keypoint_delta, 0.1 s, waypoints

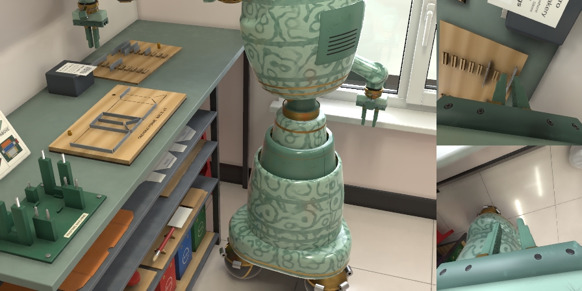R 568 1103 1965, -1 100 0, 92 1 -40, 30. L -449 744 1914, 1 100 1, -97 0 25, 12. Base. Camera 1652, -1 52 85, 100 2 0

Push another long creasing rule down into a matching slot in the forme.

R499499501502501499502500499 L500529541499499505496499497 B500500500
